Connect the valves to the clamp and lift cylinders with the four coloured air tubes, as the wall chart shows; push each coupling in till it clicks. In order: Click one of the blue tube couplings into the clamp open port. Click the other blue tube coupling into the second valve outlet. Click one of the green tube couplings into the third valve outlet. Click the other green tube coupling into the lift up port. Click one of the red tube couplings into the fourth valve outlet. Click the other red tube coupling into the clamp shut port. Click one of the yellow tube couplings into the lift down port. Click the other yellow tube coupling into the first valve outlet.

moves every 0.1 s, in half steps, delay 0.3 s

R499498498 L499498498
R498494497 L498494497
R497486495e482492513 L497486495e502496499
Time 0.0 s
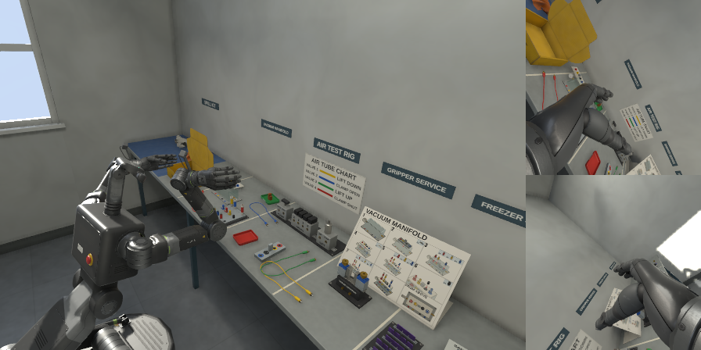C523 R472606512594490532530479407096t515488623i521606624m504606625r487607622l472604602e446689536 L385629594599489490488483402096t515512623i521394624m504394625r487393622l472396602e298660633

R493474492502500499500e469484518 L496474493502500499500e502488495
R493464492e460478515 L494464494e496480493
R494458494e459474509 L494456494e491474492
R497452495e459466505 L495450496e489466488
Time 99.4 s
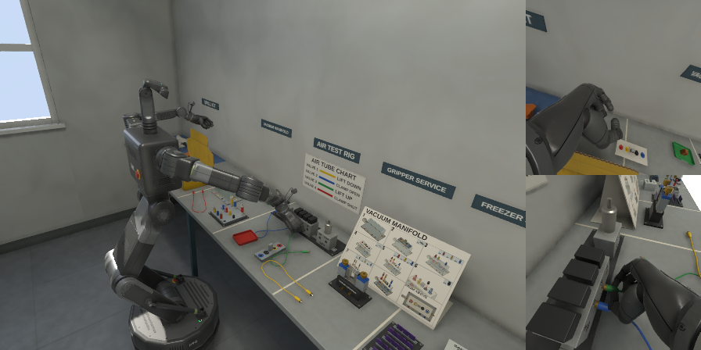C523 R551714575533586538555515418000t514538606i518558609m506545563r490543556l478542551e488629520 L412631744571564470460501408008t518469607i518437608m506457574r490459566l479461560e301610696

R510496517
R514496520
R513496523
R514496524
R514496524
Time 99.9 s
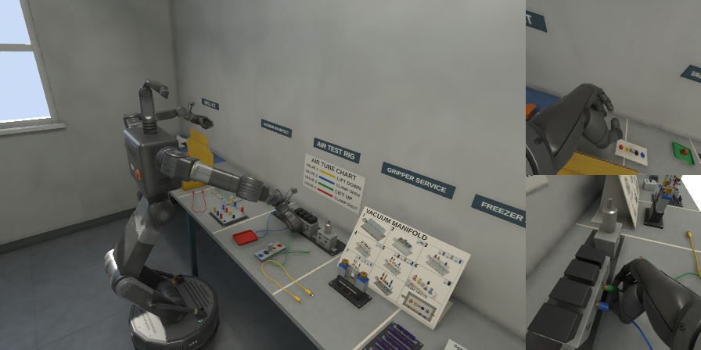C523 R551714575533586538555515418000t513539605i518558609m506545563r490543556l478542551e488629520 L412630744571564470460501408008t518469607i518437608m506457574r490459566l479461560e301610696

R515496526
R514498524
hold
hold
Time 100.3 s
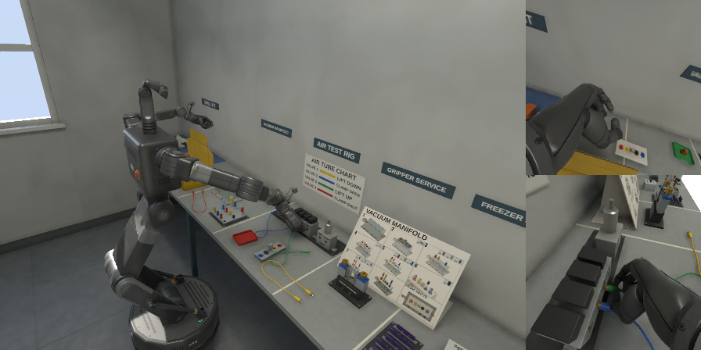C523 R552714576533586538555515418000t511539605i518559609m506545563r490543556l478542551e488630521 L411630744571564470460501408008t518469607i518437608m506457574r490459566l479461560e301610696

hold
R502498512t508520487i506475483
R497496506t503507496i502490495
R496496505t500499500i500500501
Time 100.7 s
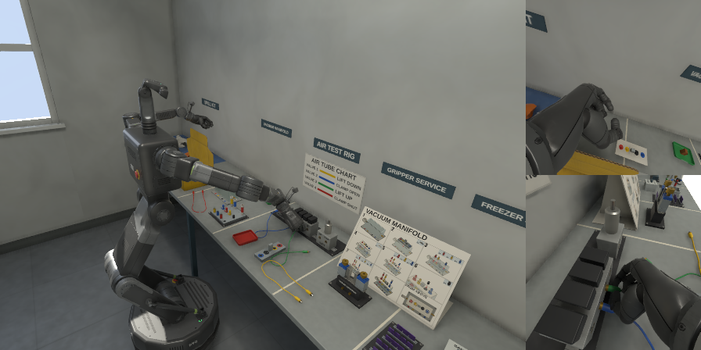C523 R552714576533586538555515418000t511539605i518559609m506545563r490543556l478542551e488630522 L411630744571564470460501408008t518469607i518437608m506457574r490459566l479461560e301610696

Ri500501500
Rt499498500i500502500
R498496504t500498500i500501499
R500476500t501493500i500504498m500499502r500499501l500499501e504486500
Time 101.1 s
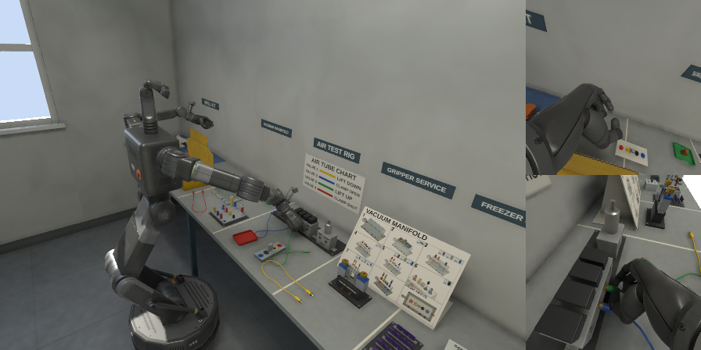C523 R552713576533586539556515418000t512538605i518560610m506545563r490543556l478542551e488629520 L412631745571564470460501408008t518469607i518437608m506457574r490459566l479461560e301610696

R502452492498502501500t504493501m500499505r500499502e505472488
R501434469495512503500t505495501i500501497m500498507r500499505l500499504e501462474
R493432447490520506500i500499499m500499507r500497505
R489444428486528508500t502500501i500498500m500500506r500498506l501499506
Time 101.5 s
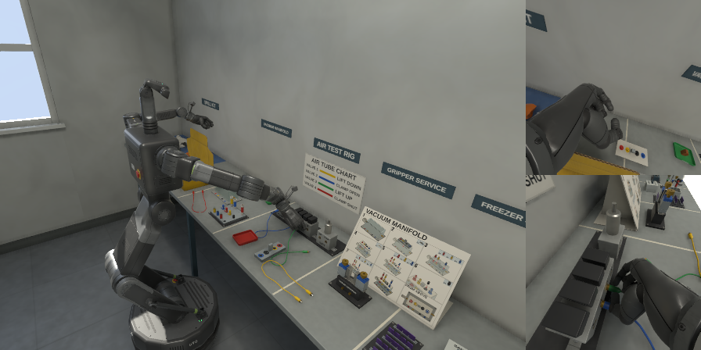C523 R552710577533586539556515418005t512534605i518564609m506544564r490543556l478541551e488628520 L412631745571564470460501408008t518469607i518437608m506457574r490459566l479461560e301610696

R487464420485532511500t501500501r500499505
R487484416485534513500l501499504
R486494414486534515500t501500500m500500501r500500502
R486504414486534515500
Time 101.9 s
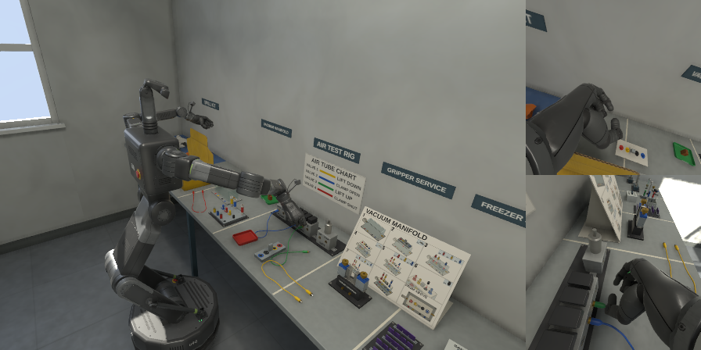C523 R551699565535590527543511410008t516531606i518564608m506543573r490540563l478540557e488622515 L412631745571564470460501408008t518469607i518437608m506457574r490459566l479461560e301610696

R490514416486532515500e500498496
R492528429489528513500
R493538447492522509500
R494542469
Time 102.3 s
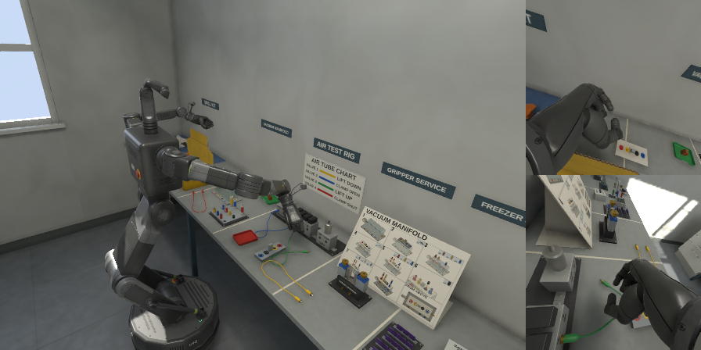C523 R548699548530595510519504402007t517531606i518564608m506543574r490540566l479539559e487621510 L412631745571564470460501408008t518469607i518437608m506457574r490459566l479461560e301610696

R498538488
R499524498
R500508500500500500500
R500500500
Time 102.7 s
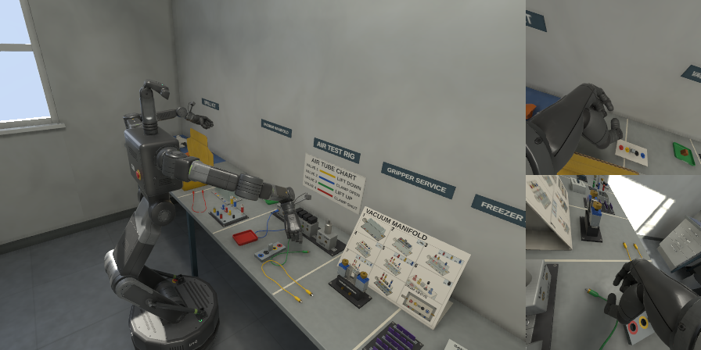C523 R546706538525597502507500400007t517531606i518564608m506543574r490540566l479539559e487623511 L412631745571564470460501408008t518469607i518437608m506457574r490459566l479461560e301611696

hold
hold
R504510500500502500500t500497500i500502500
R512522500500504500500
R519538501501506502500t500498500
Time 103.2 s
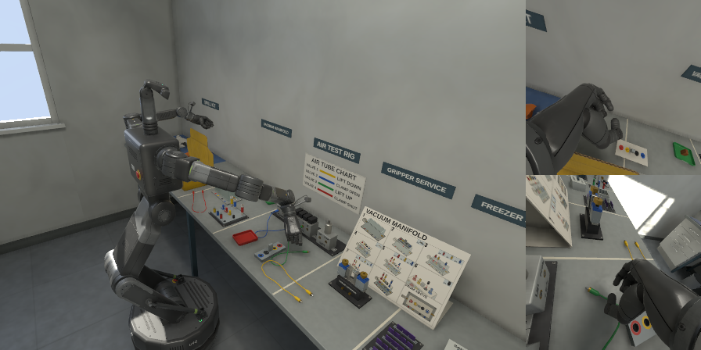C523 R547708538525597502507500400007t517531606i518564608m506543574r490540566l479539559e487624512 L412631745571564470460501408008t518469607i518437608m506457574r490459566l479461560e301611696

R523546501501506502500
R523552501498506501500
R519550501
R512540500500502500500
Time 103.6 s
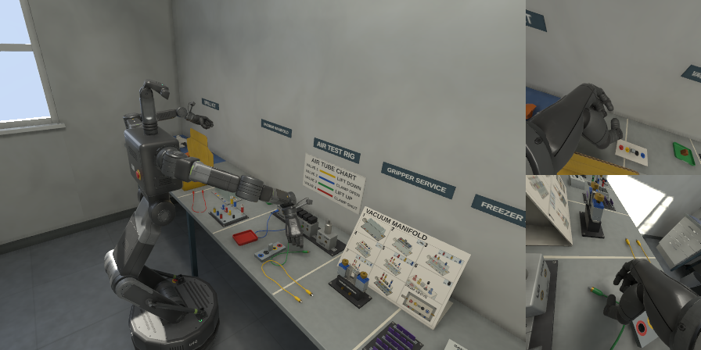C523 R549713539525597502505500400011t517528606i518565608m506543574r490540566l479539559e488627516 L412631745571564470460501408008t518469607i518437608m506457574r490459566l479461560e301611696

R506526499
R503510498
hold
hold
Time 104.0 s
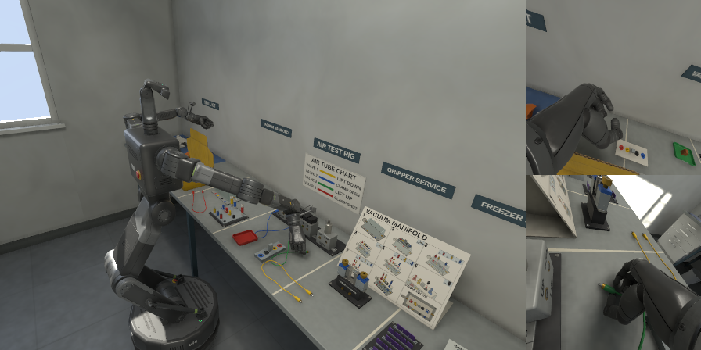C523 R553723539524597500502500400011t517528606i518565608m506543574r490540566l479539559e487635525 L412631745571564470460500408008t518469607i518437608m506457574r490459566l479461560e301611696

hold
Rt500505500i500495500
hold
Ri501495500
Rt500502500i501495500
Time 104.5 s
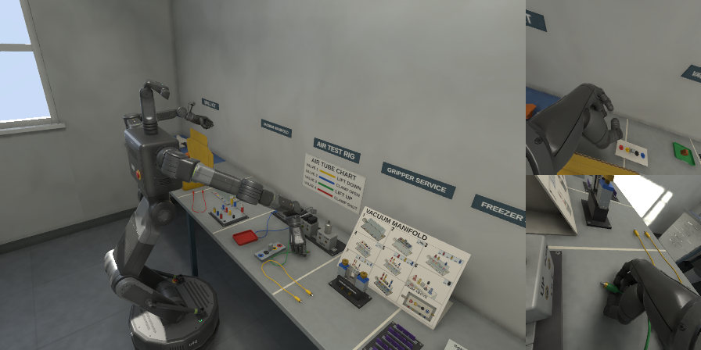C523 R553724539524597500502500400011t517528606i518565608m506543574r490540566l479539559e487636526 L412631745571564470460501408008t518469607i518437608m506457574r490459566l479461560e301611696

R499500498i501495500
Rt500502500i500495500
Rt501503498i501495497
Rt502515491i503486490m500500498r500500498l500500498
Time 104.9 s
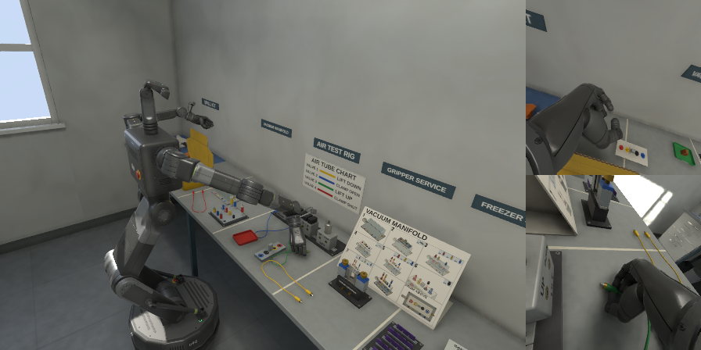C523 R553724539524597500502500400002t517533606i519559608m506543574r490540566l479539559e487636526 L412631745571564470460501408008t518469607i518437608m506457574r490459566l479461560e301611696

Rt503524483i505478482m500500497r500500497
Rt504526482i506477481m500500497l501500497
Rt504527482i506475481m500500497r500500497
Ri506475480m500500497r500500497l501501497
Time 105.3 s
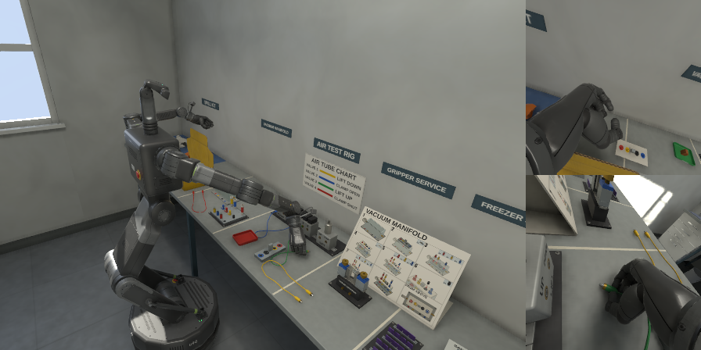C523 R553724539524597500502500400000t518535605i519556607m507543573r490540565l479539558e487636526 L412631745571564470460501408008t518469607i518437608m506457574r490459566l479461560e301611696

Rm500500497
Rm500500497r500500497l500500498
Rm500500497l500500498
Rm500500497r500501497l500500498
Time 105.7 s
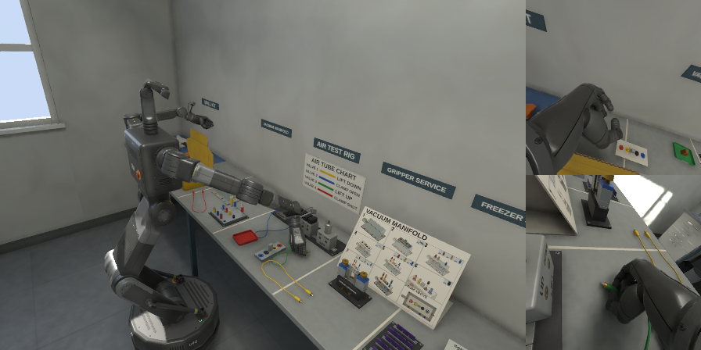C523 R553724539524597500502500400000t518537606i519557608m507543569r490540561l479540555e487636526 L412631745571564470460501408008t518469607i518437608m506457574r490459566l479461560e301611696

R499486498
R499462498t503525481m500501498l500501499e506472485
R501432497501496497500e510452469
R502404499501490497500m500501498r500501499l500501499
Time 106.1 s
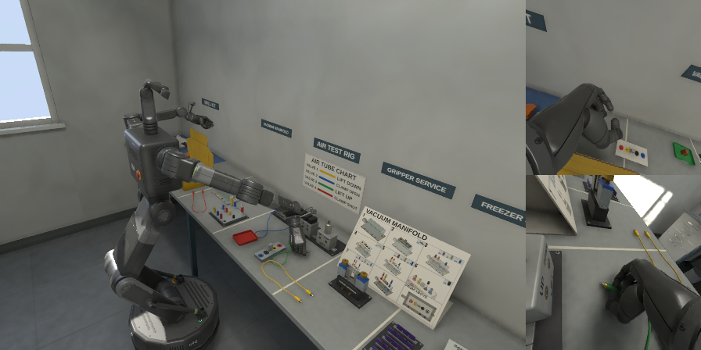C523 R553724539524597500502500400000t518537606i519557608m507543565r490540558l479540553e487636526 L412631745571564470460501408008t518469607i518437608m506457574r490459566l479461560e301611696

R502388499502484495500
R504378500502482495500
R504380500501480493500r499501499l500501499
R505378502502478492500
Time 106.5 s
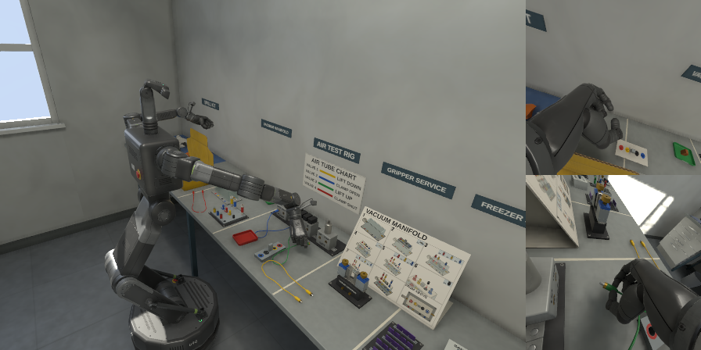C523 R553710539525597502506500400000t518537605i519557608m507545563r490541557l478541551e488628520 L412631745571564470460500408008t518469607i518437608m506457574r490459566l479461560e301610696

R505380502502478492500e485452449
R504380500502478492500e483450454
R509402504501478493500e486464467
R520446512502476492500
